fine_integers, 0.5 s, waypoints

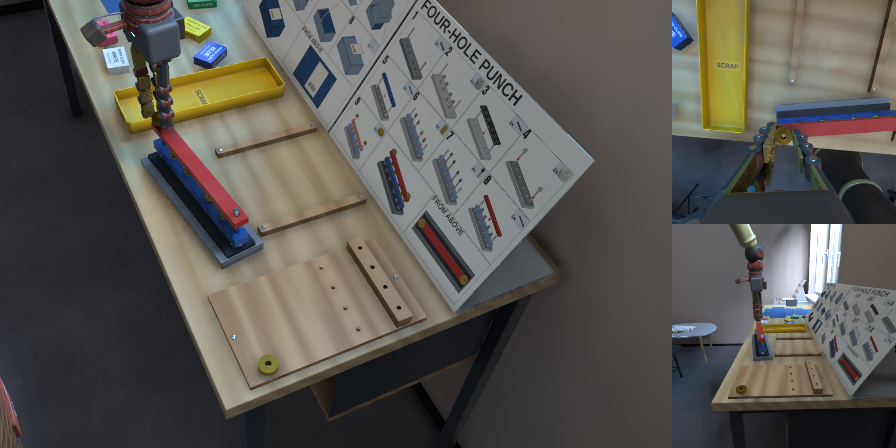R 529 443 114, 0 0 -100, 7 -100 0, 25. Camera 264 -408 869, 39 52 -76, 85 -51 9
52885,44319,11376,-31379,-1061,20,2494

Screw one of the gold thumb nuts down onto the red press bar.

52834,44380,11400,-27630,14916,13,1648
